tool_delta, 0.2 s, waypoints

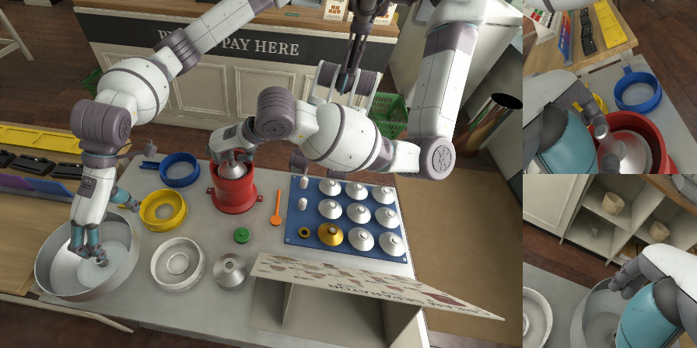R -326 555 285, 0 100 0, -34 0 -94, 107, tips 21 -6 153, 30 121 154, 6 121 155. L -69 541 497, 3 99 17, 100 -2 -4, 15, tips 24 -33 133, 26 -82 136, 9 -55 84. Camera 712, 2 77 64, 100 -3 0

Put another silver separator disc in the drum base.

R500500500500500500499t500500500i500500500m500500500 L466513481500500500503t500501500i499497500m500501507
